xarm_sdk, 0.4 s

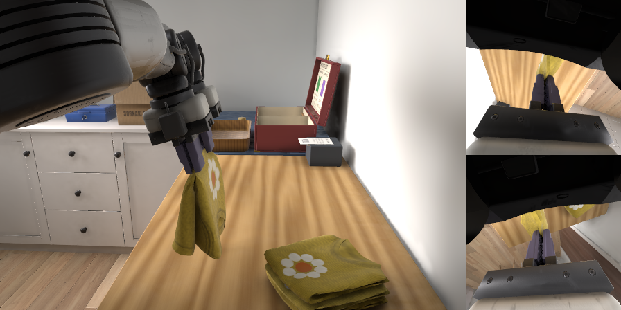R 478 -14 234, 27 -6 -96, 94 -21 27, 4. L 500 90 234, 27 -5 -96, -94 21 -27, 4. Base. Camera 480 -581 427, 10 95 -31, 99 -11 -1
right.set_servo_cartesian([477.8, -13.9, 233.6, 164.1, -0.1, 77.4])
right.set_gripper_position(35)
left.set_servo_cartesian([500.2, 89.8, 233.5, -164.3, 0.4, -102.6])
left.set_gripper_position(39)
base.move(0.0, 0.0, 0.0)

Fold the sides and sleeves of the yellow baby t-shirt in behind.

right.set_servo_cartesian([492.4, -21.6, 240.5, 162.8, -0.3, 80.0])
right.set_gripper_position(54)
left.set_servo_cartesian([510.4, 82.5, 241.2, -162.6, 0.5, -100.0])
left.set_gripper_position(47)
